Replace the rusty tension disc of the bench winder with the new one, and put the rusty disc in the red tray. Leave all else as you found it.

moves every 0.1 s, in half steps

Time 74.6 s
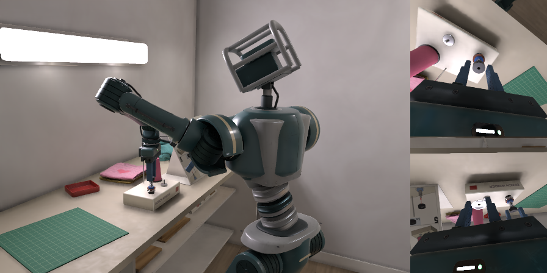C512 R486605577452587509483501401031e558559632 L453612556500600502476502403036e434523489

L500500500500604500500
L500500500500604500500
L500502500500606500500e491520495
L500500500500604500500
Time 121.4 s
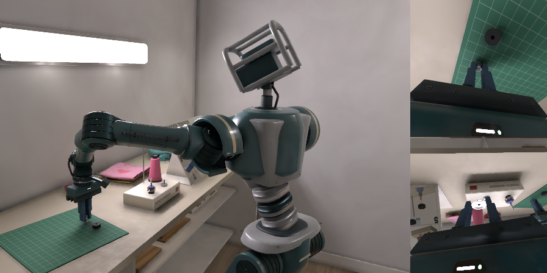C512 R486605577452587509483501401031e558559632 L402635515500600501451501413013e433542458

hold
hold
hold
hold
hold
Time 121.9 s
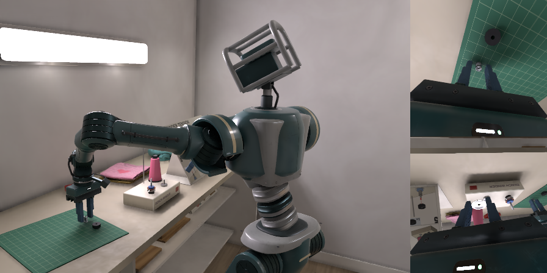C512 R486605577452587509483501401031e558559632 L402635515500600501451501413030e433542458

L500492500500500500506
L500484500
L499472502
L501462503
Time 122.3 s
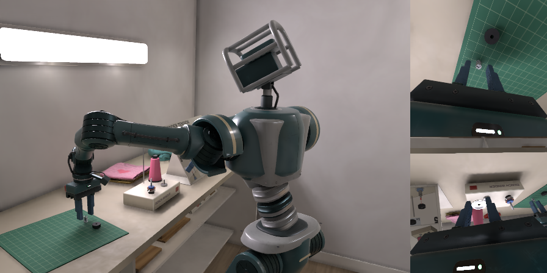C512 R486605577452587509483501401031e558559632 L402632515500600501451501413036e434542457

L514450509
L528444517
L537446526
L543450533
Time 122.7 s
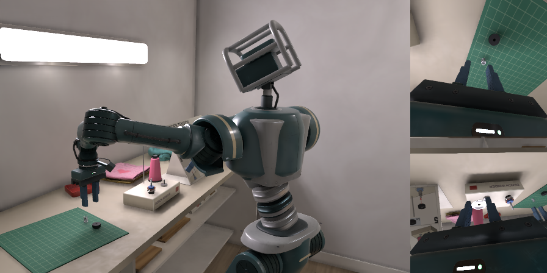C512 R486605577452587509483501401031e558559632 L407621519500600502451501413036e435539455

L546452536
L547454534
L549456535e500484511
L550462538e500480517
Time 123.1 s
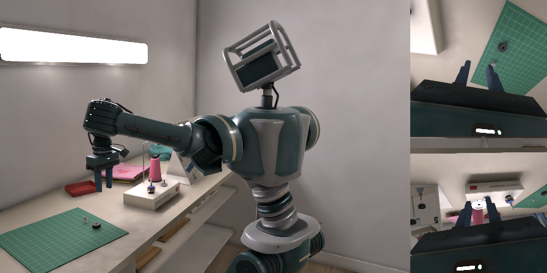C512 R486605577452587509483501401031e558559632 L418611526500600501451501413036e436534457

L555476541
L559490547
L562498551
L562500551
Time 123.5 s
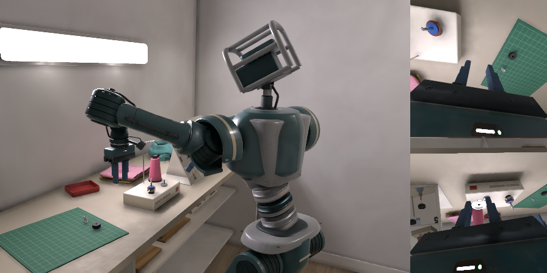C512 R486605577452587509483501401031e558559632 L430607536500600501451501413036e436527465

L562496551
L561496550
L561496550
L561498550
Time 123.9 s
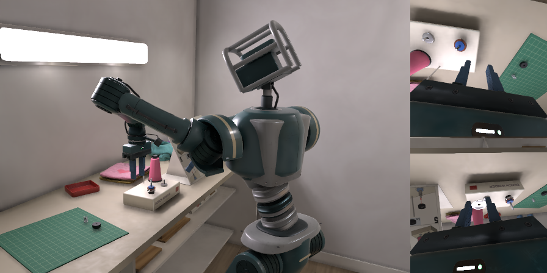C512 R486605577452587509483501401031e558559632 L444607547500600501451501413036e436521478

L556508546
L548520537
L528532523
L508536507
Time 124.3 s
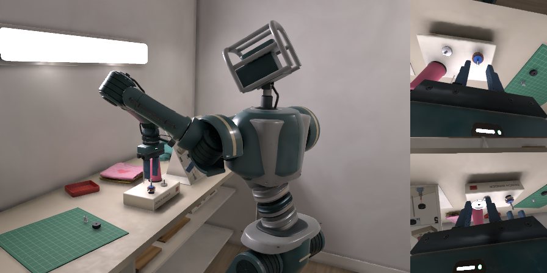C512 R487605577452587509483501401031e558559632 L453610555500600501451501413036e437518490

L498532499
L498520499
L499516502
L499516502
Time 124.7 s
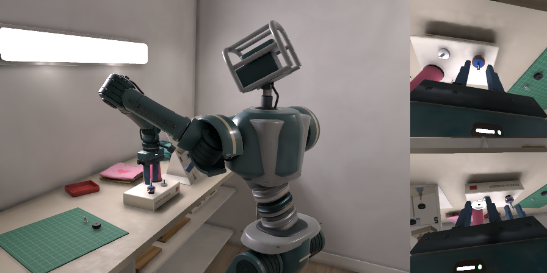C512 R486605577452587509483501401031e558559632 L453616555500600501451501413036e436520492

L500516500
L501516498
L501516498
L500514500e493512502
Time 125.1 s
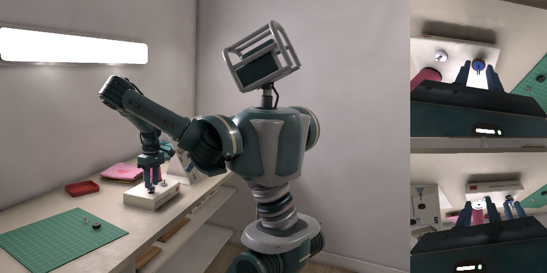C512 R486605577452587509483501401031e558559632 L453619555500600501451501413036e436521494

Le494510500
hold
hold
hold
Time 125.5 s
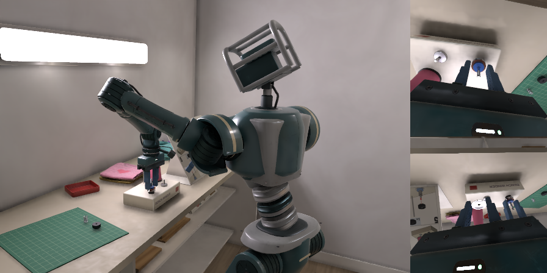C512 R486605577452587509483501401031e558559632 L453620555500600501451501413036e435523494

L500500500500500500497
hold
L500500500500500500497
hold
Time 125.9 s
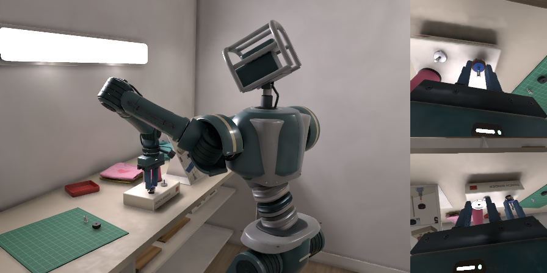C512 R486605577452587509483501401031e558559632 L453620555500600501451501413030e435523494

L500500500500500500497
hold
L500500500500500500497
hold
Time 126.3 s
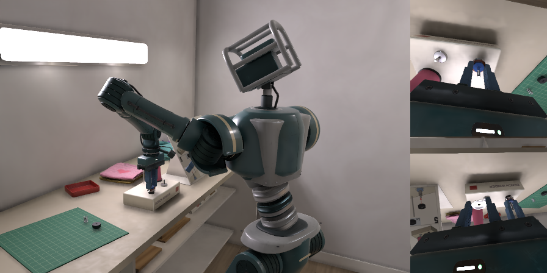C512 R486605577452587509483501401031e558559632 L453620555500600501451501413024e435523494

L500500500500500500497
hold
L500500500500500500497
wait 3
L500496500
L499494502
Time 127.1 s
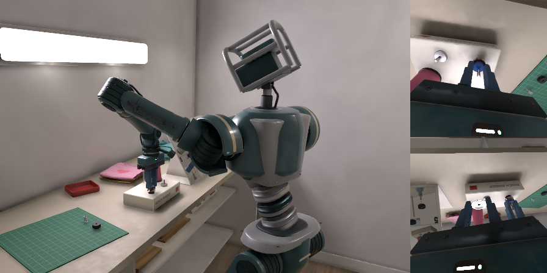C512 R486605577452587509483501401031e558559632 L453620555500600501451501413023e435523494

L500488500
L500484500
L500482500
L500482500
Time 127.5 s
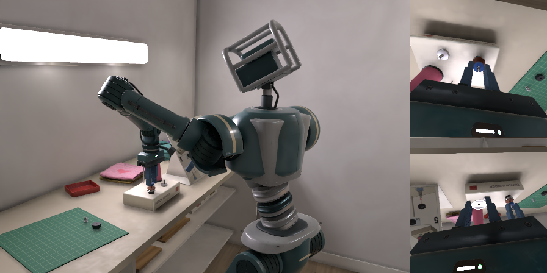C512 R486605577452587509483501401031e558559632 L453617555500600502451501413023e435521492

L500482500
L500482500
L500484500
L498484499
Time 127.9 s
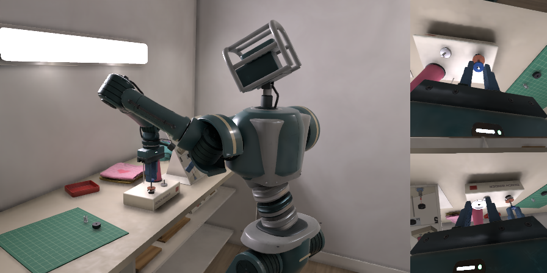C512 R486605577452587509483501401031e558559632 L453613555500600501451501413023e436520491

L498482499
L500484500
L502488501
L500492500
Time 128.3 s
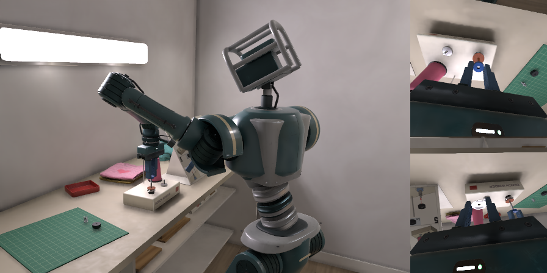C512 R486605577452587509483501401031e558559632 L453610555500600501451501413023e437519490

L500496500
hold
hold
L500494500
L496488499
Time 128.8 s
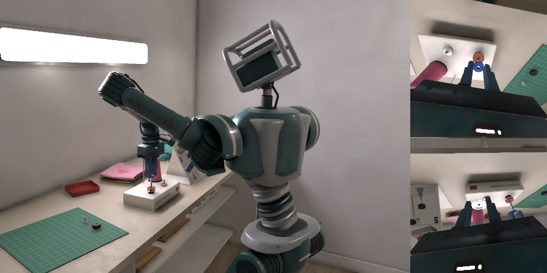C512 R486605577452587509483501401031e558559632 L453608555500600501451501413023e437518489

L484488490
L470494478
L454498468
L443500464
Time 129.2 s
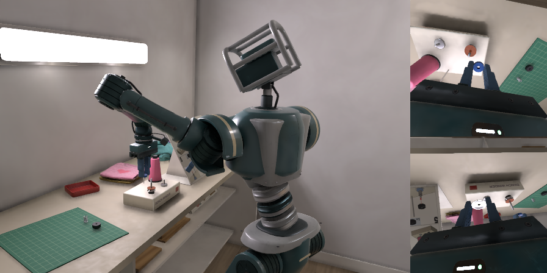C512 R486605577452587509483501401031e558559632 L445607550500600502451502413023e436520483

L436506466
L434512470
L432512471
L434512472
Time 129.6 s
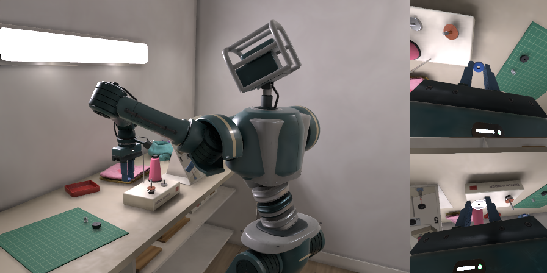C512 R486605577452587509483501401031e558559632 L431609544501600502451502413023e435524474

L432512471
L430514470
L430514470
L433514469
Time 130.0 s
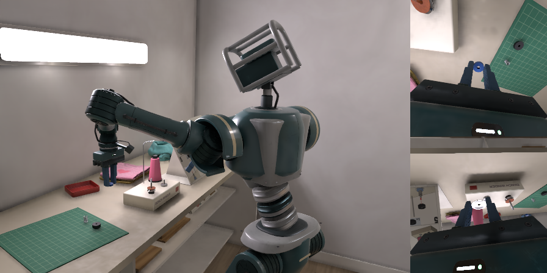C512 R486605577452587509483501401031e558559632 L416612537501600502451502413023e434529470

L434514470
L436514470
L436518472
L437524475
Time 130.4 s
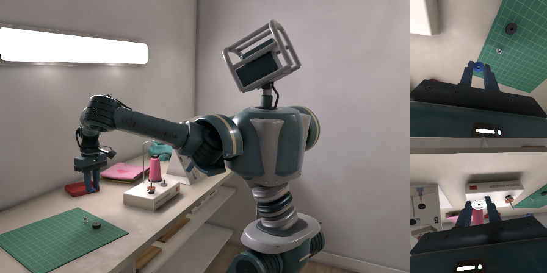C512 R486605577452587509483501401031e558559632 L402616531501600502451502413023e433533468

L442536479
L448548479
L457554482
L465554485e492518521
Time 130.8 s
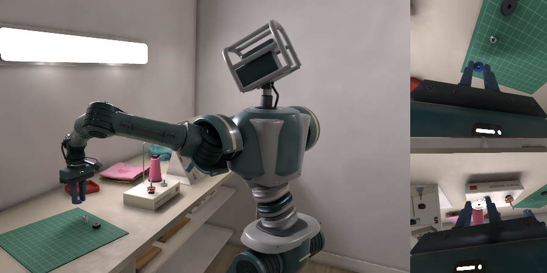C512 R486605577452587509483501401031e558559632 L393625527501600501451502413023e430538471

L480552491e494512521
L493544495e495506519
L499532497e496502516
L501520498e500496513
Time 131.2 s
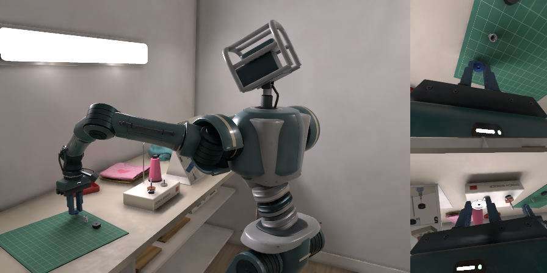C512 R486605577452587509483501401031e558559632 L390634525500600501451501413023e429540476

L500512500
L499506502
L500506500
L500506500
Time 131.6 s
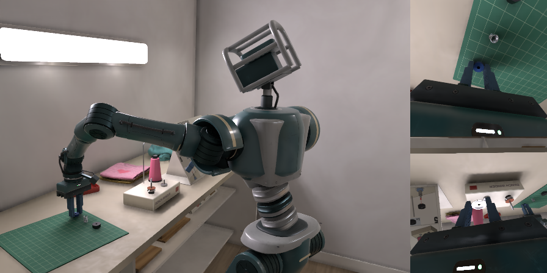C512 R486605577452587509483501401031e558559632 L390637525500600501451501413023e429540477

L498506499
L498506499
L500504500
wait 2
L502500501
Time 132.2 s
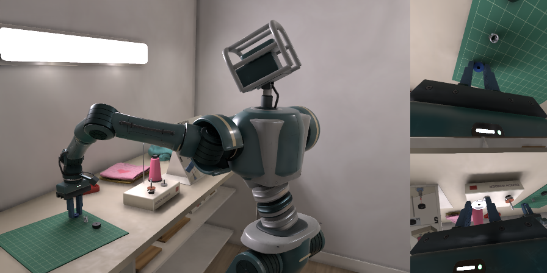C512 R486605577452587509483501401031e558559632 L390637525500600501451501413023e429540477

L502500501500500500511
hold
hold
hold
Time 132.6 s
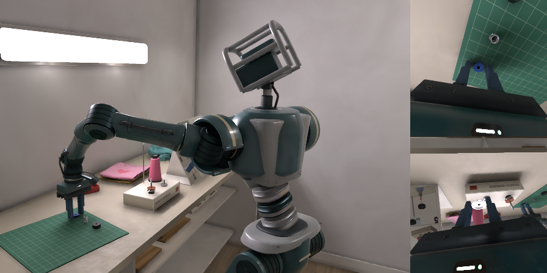C512 R486605577452587509483501401031e558559632 L390637525500600501451501413034e429540477

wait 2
L500494500500500500510
L500486500
L498472499
L500460500
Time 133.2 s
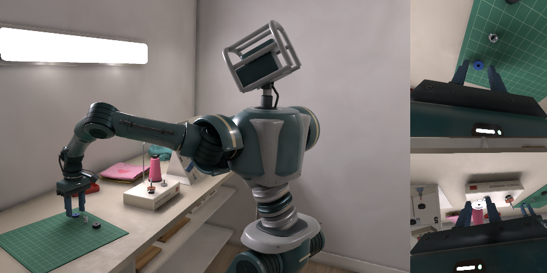C512 R486605577452587509483501401031e558559632 L390635525500600501451501413044e429539476

L511452504502502501500
L524450509503506503500
L541450515504508508500
L553454519505510508500
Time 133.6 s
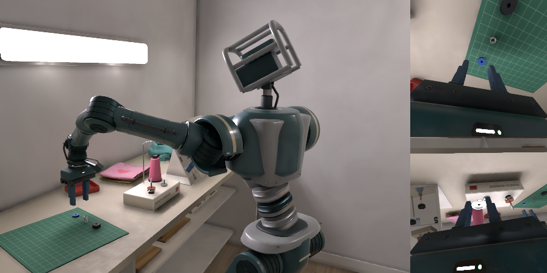C512 R486605577452587509483501401031e558559632 L395624527497600504448502415044e432533471

L558452521507510509500
L558450521507510509500
L556452521505510508500
L556456521505510508500
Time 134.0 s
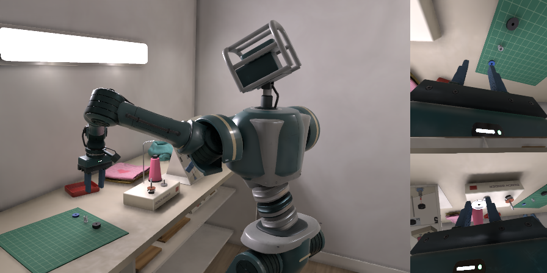C512 R486605577452587509483501401031e558559632 L407613532490599509441502419044e436527463

L561470525507510509500
L566484530509510510500
L569494534509512510500
L572496535509512510500
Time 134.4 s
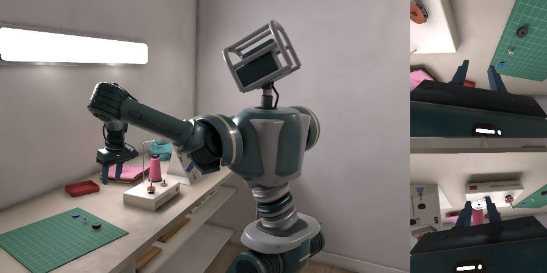C512 R486605577452587509483501401031e558559632 L421609538484597516435502424044e439524461

L572496535509510510500
L570494536509510510500
L570496536510512508500
L568496536510512508500
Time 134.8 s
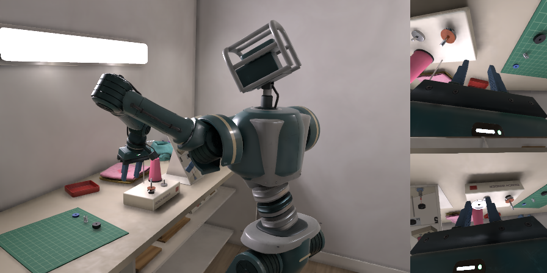C512 R486605577452587509483501401031e558559632 L436608545478594524429502430044e440518467

L568498536508510507500
L565502537508508507500
L555514535e489502558
L541526532502502501500e475530551
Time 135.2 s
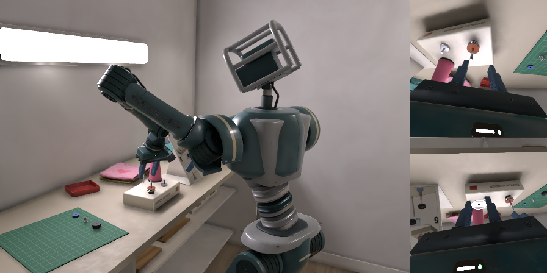C512 R486605577452587509483501401031e558559632 L448608552475592530425501434044e440515478

L521536518e471544534
L506540507e478538520
L499530502
L497520501
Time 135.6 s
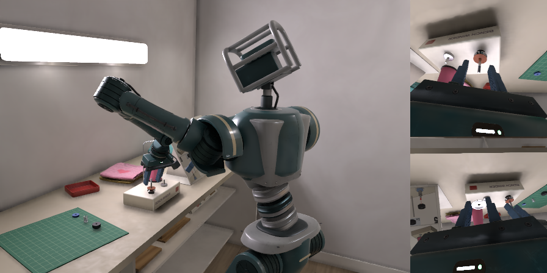C512 R486605577452587509483501401031e558559632 L452617556475592531425501434044e435522484

L498516499
L501516498
L501516498
L500514500
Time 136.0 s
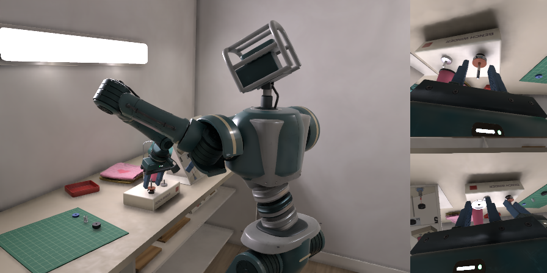C512 R486605577452587509483501401031e558559632 L452620556475592531425501434044e434524486

L500514500
L500514500
hold
L499502502
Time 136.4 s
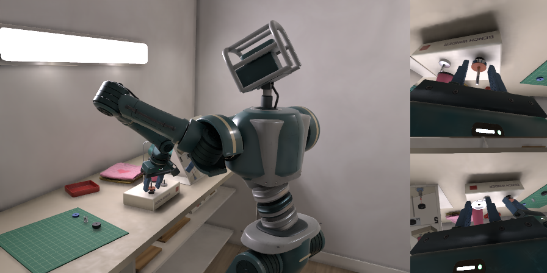C512 R486605577452587509483501401031e558559632 L452623556475592531425502434044e434525487

hold
hold
hold
L499500497500500500496
hold
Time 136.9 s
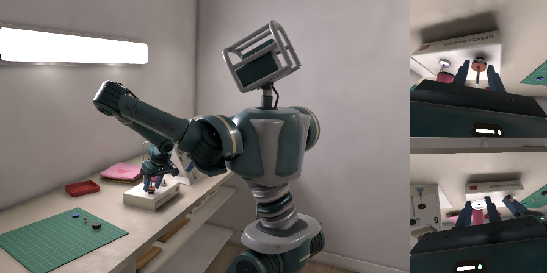C512 R486605577452587509483501401031e558559632 L452623556475592531425502434040e433525487

L500500500500500500496
hold
L500500500500500500496
hold
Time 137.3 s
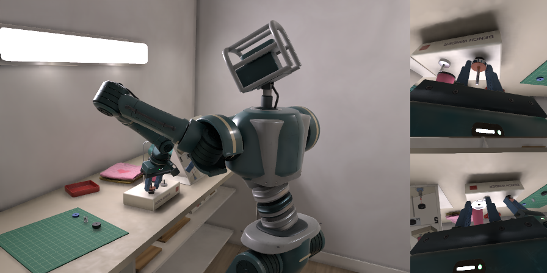C512 R486605577452587509483501401031e558559632 L452623556475592531425502434033e433525487

L500500500500500500496
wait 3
L500498500
L500496500
L500492500
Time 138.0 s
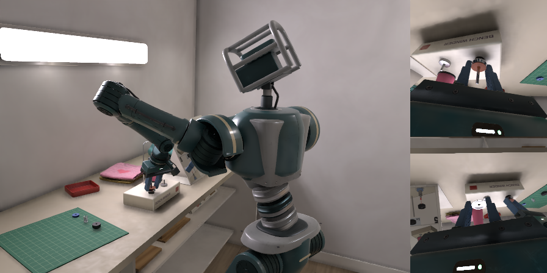C512 R486605577452587509483501401031e558559632 L452622556475592531425501434032e434525487

L500488500
L500484500
L501484498
L500484500
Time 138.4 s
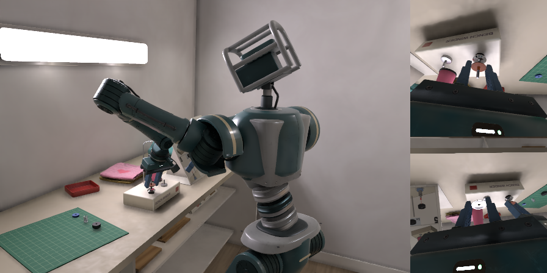C512 R486605577452587509483501401031e558559632 L452619555475592531425502434032e434523485

L500484500
L500482500
L500482500
L500482500
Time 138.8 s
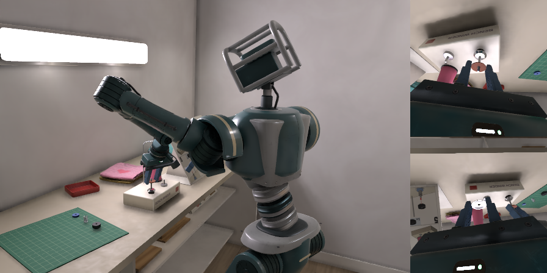C512 R486605577452587509483501401031e558559632 L452615556475592531425502434032e435521483

L500484500
L500484500
L500484500
L500486500
